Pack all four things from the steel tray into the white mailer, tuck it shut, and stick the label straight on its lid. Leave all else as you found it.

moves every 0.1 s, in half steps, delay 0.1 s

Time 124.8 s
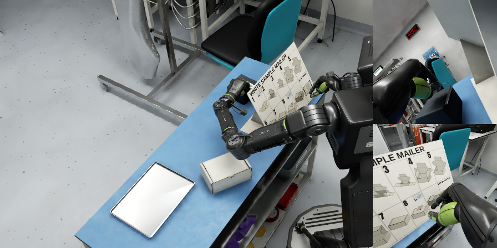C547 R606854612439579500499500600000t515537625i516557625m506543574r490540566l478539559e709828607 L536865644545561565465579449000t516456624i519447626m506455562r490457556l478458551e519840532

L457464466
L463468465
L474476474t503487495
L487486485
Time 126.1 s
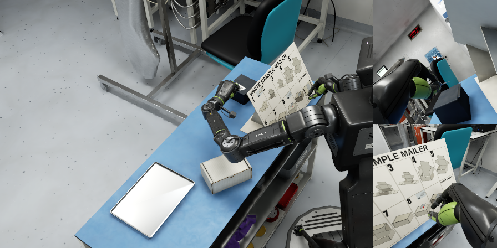C547 R602854608438579499498500600000t515537625i516557625m506543574r490540566l478539559e705828603 L523858632544562565465579449000t516456624i519447626m506455562r490457556l478458551e511833520

Lt504487495i501516493 B461534513
B456538514
B452541515
Li497517492 B450543516
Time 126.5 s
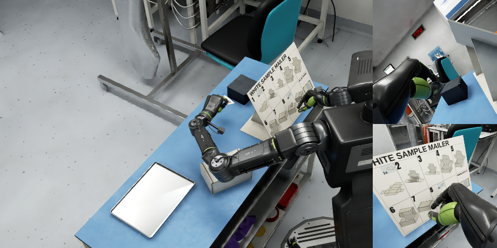C547 R589854590439579497495500600000t515537625i516557625m506543574r490540566l478539559e690828588 L508858612542562566467579448000t517457624i522447626m506455562r490457556l478458551e499832497

B449544517
B449544517
Lt504487495i499516493 B450543516
B451541515
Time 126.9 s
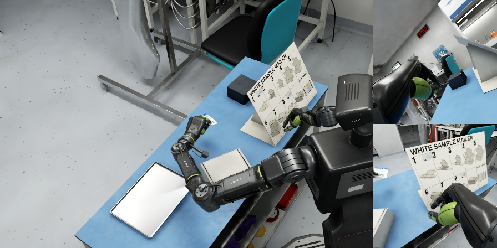C547 R567854560439579494489500599000t515537625i516557625m506543574r490540566l478539559e671828566 L485858578539561569470579446000t517457624i520448626m506455562r490457556l478458551e484833466

B454539514
B460535513
B466530511
B472524509
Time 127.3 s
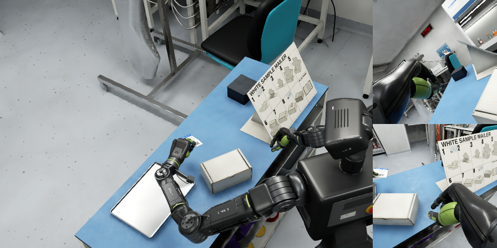C547 R551854535439579491485500599000t515537625i516557625m506543574r490540566l478539559e655827545 L469858549536561570472579445000t517457624i520447626m506455562r490457556l478458551e472833438

B479518507
B487512505
hold
hold
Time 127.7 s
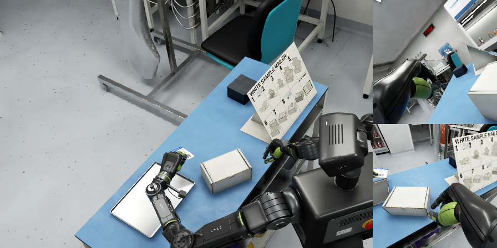C547 R544854522439579490483499599000t515537625i516557625m506543574r490540566l478539559e647827535 L461858534534561571474579445000t517457624i520447626m506455562r490457556l478458551e467833423

hold
hold
hold
Lt505486495
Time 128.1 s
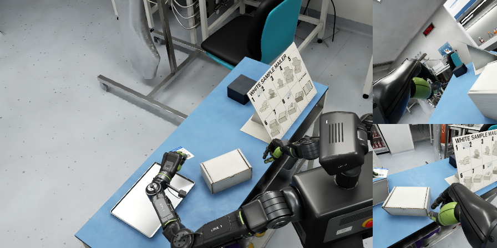C547 R544854523439579490483500599000t515537625i516557625m506543574r490540566l478539559e647828535 L461858536534562571474579444000t517457624i520447626m506455562r490457556l478458551e467833423

hold
hold
hold
hold
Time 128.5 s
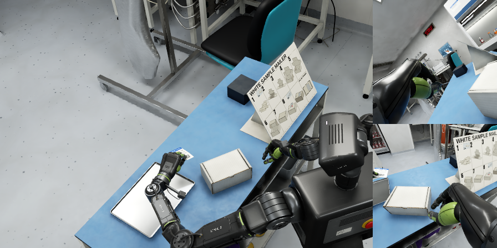C547 R543854522439579490483500599000t515537625i516557625m506543574r490540566l478539559e646828535 L461858535534561571474579444000t517457624i520447626m506455562r490457556l478458551e467833423

R491502511500496502500t500499500i500501500 L524496498496506496500
R476504524498490504500 L546496496492512495500
R465508537498484504500 L564496494487518491500
R458510546498482504500 L578496495483524489500
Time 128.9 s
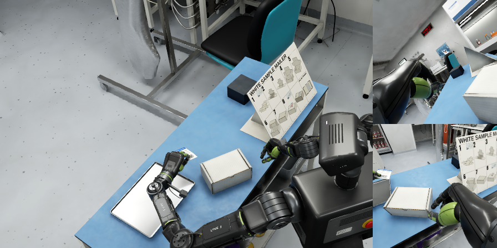C547 R540855525439578487480500598000t515536625i516558625m506543574r490540566l478539559e647828535 L466858535538563568473578443000t517457624i520447626m506455562r490457556l478458551e466832423

R454512548499482506500e490488505 L584496497483526489500
R454510548499482508500e484486505 L584498497483524487500
R454510548499480506500 L584498495483524487500
R454512548499480506500 L582500495485522489500
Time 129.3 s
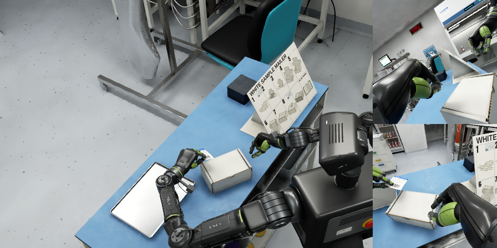C547 R530858535439576478466501594000t515536625i516558625m506543574r490540566l478539559e645825536 L483858533555566551469573439000t517457624i520447626m506455562r490457556l478458551e465829425

R454510548499482506500 L574504495489516493500
R454510546499482506500 L566512494494508497500
R461508540501484506500e460476506 L550512494
R472504529501488506500 L534510495
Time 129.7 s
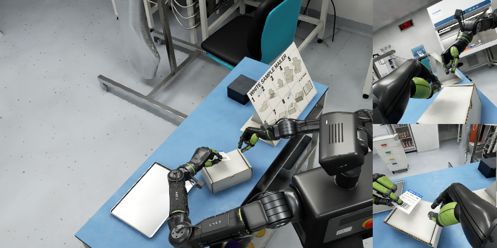C547 R520861545440573467453501588000t515536625i516558625m506543574r490540566l478539559e638822537 L499860532564567538466569436000t517457624i520447626m506455562r490457556l478458551e465830428

R485498513 L520504496
hold
R502498498
L502496500
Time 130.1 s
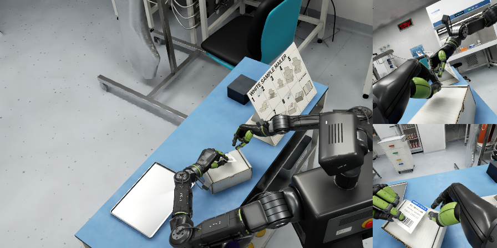C547 R516862549441572464448500585000t515536625i516558625m506543574r490540566l478539559e634819537 L504862532564567538466569436000t517457624i520447626m506455562r490457556l478458551e466831427

R502500498 L502498500
R491504493 L502512498
R479510486 L501524494500502502500
R474514482 L501528492500502504500
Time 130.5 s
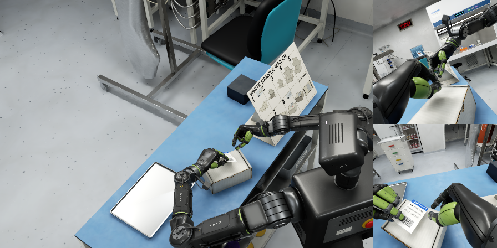C547 R515862548440572464448500586000t515536625i516558625m506543574r490540566l478539559e633820537 L504863532564567538466569436000t517457624i520447626m506455562r490457556l478458551e466832427

R474512480 L501526492
R474512482 L501524492
R476512482 L499518492
R487506489 L499510494
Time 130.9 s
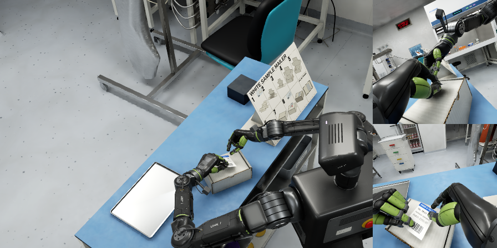C547 R509865545440572464448500585000t515536625i516558625m506543574r490540566l478539559e627823535 L503868530563568538464569437000t517457624i520447626m506455562r490457556l478458551e467834427

hold
hold
hold
hold
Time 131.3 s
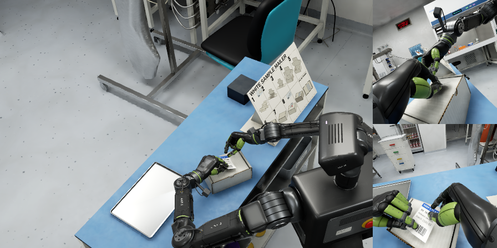C547 R507867543440572464448500586000t515536625i516558625m506543574r490540566l478539559e625824534 L503871530563568538464569437000t517457624i520447626m506455562r490457556l478458551e468835427

R493508495
R487520493
R489524493
R496522496
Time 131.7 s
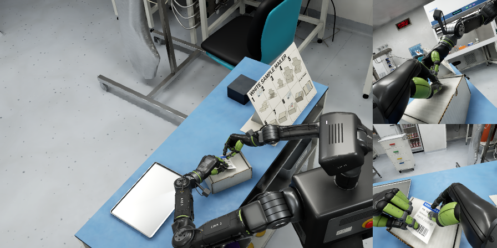C547 R505870543440572464448500586000t515536625i516558625m506543574r490540566l478539559e623826533 L503870530563568538464569437000t517457624i520447626m506455562r490457556l478458551e468835427

R498520496e490504495
R500518496
R502512498
R504510498
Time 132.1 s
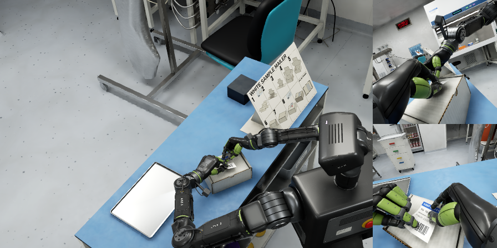C547 R503874542440572464448499586000t515536624i516557625m506543574r490540566l478539559e622828532 L503870530563568538464569437000t517457624i520447626m506455562r490457556l478458551e467835427

R504510498
Rt499499500i499502501
Rt499498500
Ri499503501
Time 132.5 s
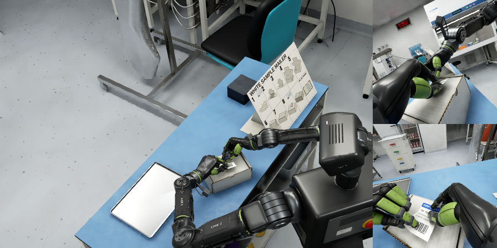C547 R503874542440571464448499585000t516536624i516557625m506543574r490540566l478539559e622828531 L503870530563568538464569437000t517457624i520447626m506455562r490457556l478458551e468835427

Rt499498500 Lt504489496i499513495
Rt498498500 Lt501496499i499504499
Ri498504501 Lt500501500i501499500
Ri498505501 Lt501503500i502497500
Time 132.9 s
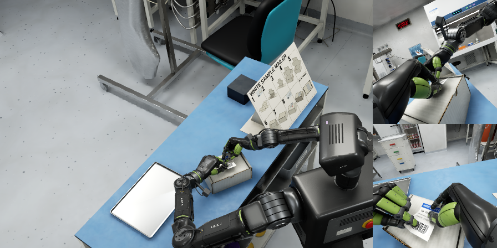C547 R503874542440571464448499585000t516536624i516556625m506543574r490540566l478539559e622828531 L503870529563568538464569437000t516457624i518447626m506455562r490457556l478458551e468835427

Rt498498501 Lt501505500i501495500
Lt500513500i498489500m500501505r500502504l500502504
Ri498506501 Lt499514500i497492500m500501506l500501503
Lt499513499m500500507r500502507l501502505
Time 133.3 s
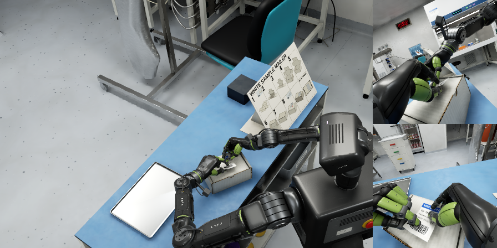C547 R503874542440571464448499585000t515536624i516557625m506543574r490540566l478539559e621828531 L503871530563568538464569437003t516466624i519439626m507456565r490458558l478460553e468835427

L502496498t499508499i497499500m500500506r500500504l501500503
Ri498506501 Lm500500505r500500504l500500503
Ll500500502
Rt497498500i498507501 Lt501501500r500500502
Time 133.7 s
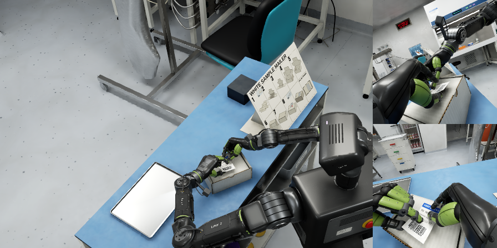C547 R503874542440571464448499585000t516536625i516557625m506543574r490540566l478539559e621828531 L503870530563568538464569437013t514475623i515436626m507456573r490459564l478460557e468835427

L502498500t501500501m500500501r500500502l501500501
Rt496498500i498507502 L504498500t502499501l501500501
Rt497499500i498505501 L504496502t501497501r500501501
Rt499505499i500498500m500500499r500500499l500500499 L506496503t501496501
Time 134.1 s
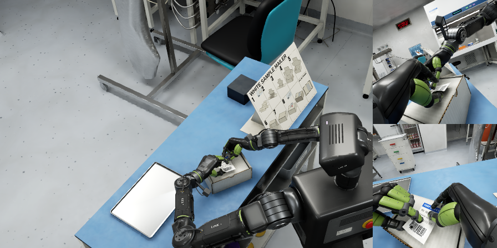C547 R503874542440571464448499585000t516536624i516558625m506543574r490540566l478539559e621828531 L504870530563568538464569437014t514475624i515436626m507456574r490459566l479460559e468835427

R504506502t500507498i501496499m500500497r500500497l501500498 L506498503t501496500
R504496500l501500497 L506498503t501495500
R503484494i500496498m500500497r500500497 Lt501495499
R505482486i500498499m500500497r500500497l500500498 L506496501t501495499
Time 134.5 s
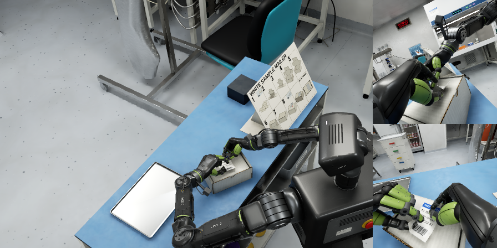C547 R503874542440572464448500586000t516541623i517555624m506544572r490540563l479539557e621828531 L504870531563568538464569437011t515472625i515436626m507456574r490460566l479461559e468835428

R504492480t499494502i499504502m500500502r500500502l500500502
R504508482m500500502r500500502l500500502
R503518488m500500502
R501518494m500500502r500500502l500500502
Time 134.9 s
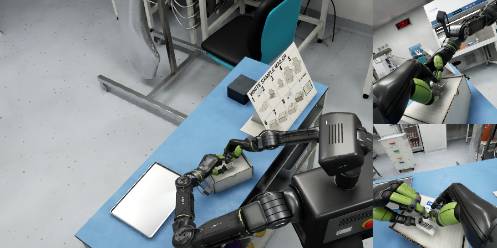C547 R504874539440572464448499586000t516537624i516558626m506544572r490540564l479539558e622829531 L504870531563568538464569437008t515469624i515436626m507456574r490460566l479461559e468835428

R504518498 Lt501499500
R504518498 L503496492t501499500
Rt498499500 L503494486
Ri499502500 L502492478
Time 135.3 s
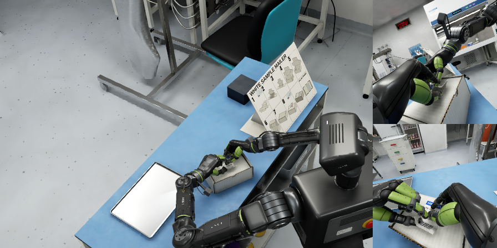C547 R504874539439571464448499585000t517536625i516557625m506543574r490540566l479539560e622831530 L505870530563568538464569437009t514471625i515436626m507456574r490460566l479461559e468835428

Rt497499499 L502490474
Rt496500499i499505501 L500490472t504496499
Rt494501500i498507502 L502492472t505496499
Rt494501500i498509503 L501492470t507495499
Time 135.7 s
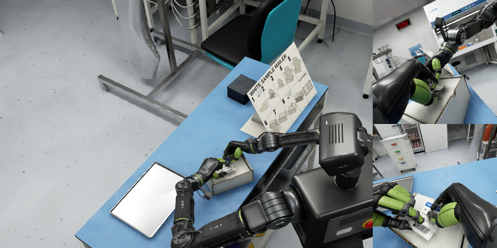C547 R503875538439571464448499585000t518534624i517553624m506544574r490540566l479539560e622831530 L505870525563568538464569437011t511472625i515436626m507456574r490460566l479461559e467833423

Rt493502500i497510503 L501492468t508495499
Rt493503499i498511503 L501492468
Rt492505498i497511502 L503488468t509494499
Ri497511502 L501490470t506496499
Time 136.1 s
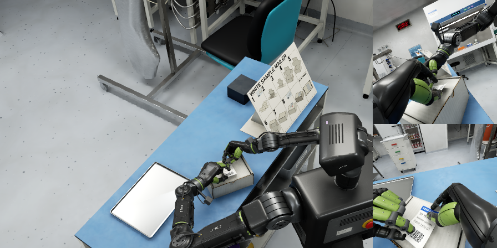C547 R503874538439571463448499585000t517534625i516555625m506544574r490540566l479539560e622831530 L505869519563567538464569437007t515468624i515436626m507456574r490460566l479461559e466830419

Rt492502498 L502494476
Rt492502499i497511503 L501494486t504501500
L501496494t503502500
Lt497503501
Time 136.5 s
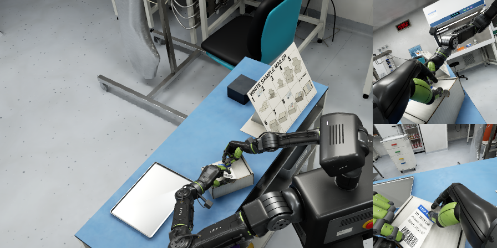C547 R503874538439571464448499585000t516537624i516557625m506544574r490540566l479539560e622831530 L505868515563568538464569437005t520467624i515436626m507456574r490460566l479461559e465826415

Rt493499500i498511502 Lt495503501
Rt493498500
Rt493497500
Rt493496501 L500500502
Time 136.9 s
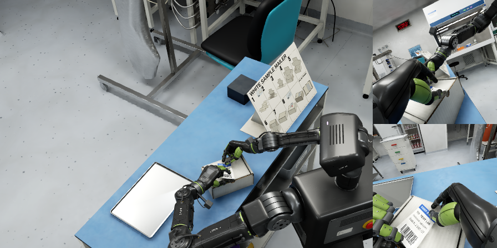C547 R503874538439571464448499585000t515539623i516559626m506544574r490540566l479539560e622831530 L505868515563568538464569437009t515470625i515436626m507456574r490460566l479461559e465825415

Rt493495501 L500500504
L500500502
Rt493494501i497509501
Rt493493501
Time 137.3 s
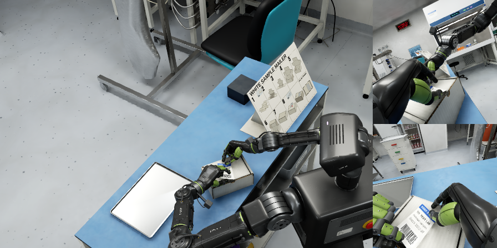C547 R503874538439571464448499585000t515539623i516559626m506544574r490540566l479539560e622831530 L505868515563568538464569437009t515470625i515436626m507456574r490460566l479461559e465826415

Rt493492501
Ri498508502 L502500500500496502500t500505500i500496500
Rt493491502i498507502 L502500498503486508500
Rt493491502 L504498496505476512500e503484466
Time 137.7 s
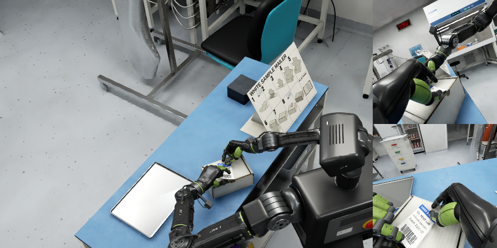C547 R503874538439571464448499585000t515538623i516559626m506544574r490540566l479539560e622831530 L504868515561568540465569436012t515472625i515434626m507456574r490460566l479461559e465826415

Rt493491502 L506498495505468514500
Rt493490501 L505498493505462516500
L503500494506460518500
Rt493489501 L503502494506460518500
